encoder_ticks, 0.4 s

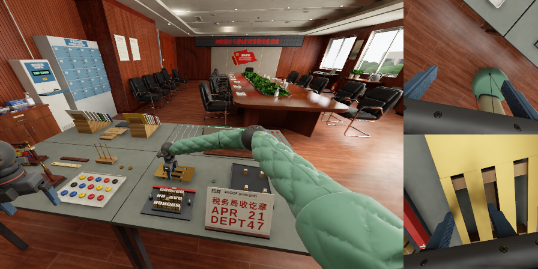R joints 83 21 -107 76 -92 70 -5, 881 -28 34, 0 -1 -100, 88 -47 0, 56. L joints 104 78 -104 125 -88 88 -133, 594 432 293, 0 0 -100, 0 -100 0, 110. Torso joints 746. Camera 152 -21 732, 84 -25 -48, -28 -96 1
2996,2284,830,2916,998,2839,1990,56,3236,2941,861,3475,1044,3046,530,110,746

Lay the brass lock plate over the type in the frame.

3018,2294,839,2941,1008,2860,2000,46,3236,2943,861,3477,1044,3046,530,110,747
